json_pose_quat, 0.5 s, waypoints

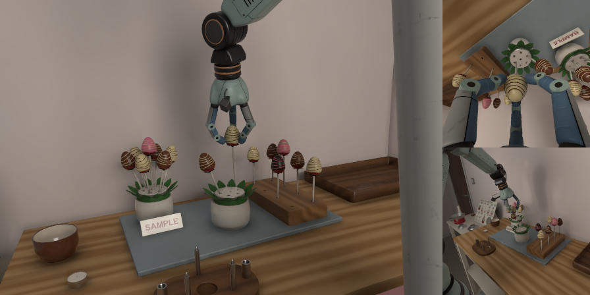R 502 135 263, 24 -13 -96, 84 53 14, 36, tips 0 -27 146, 22 13 146, -22 13 146. Base. Camera -235 445 415, 91 -35 -22, -37 -93 -5
{"arm": {"position": [0.502, 0.135, 0.263], "rotation": [0.135, 0.485, 0.864, 0.003], "gripper": 0.036, "thumb": [0.000, -0.027, 0.146], "index": [0.022, 0.013, 0.146], "middle": [-0.022, 0.013, 0.146]}, "base": [0.000, 0.000, 0.000]}

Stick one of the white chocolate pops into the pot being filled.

{"arm": {"position": [0.484, 0.161, 0.244], "rotation": [0.158, 0.484, 0.861, 0.006], "gripper": 0.022, "thumb": [0.000, -0.023, 0.144], "index": [0.017, 0.010, 0.144], "middle": [-0.017, 0.010, 0.144]}}
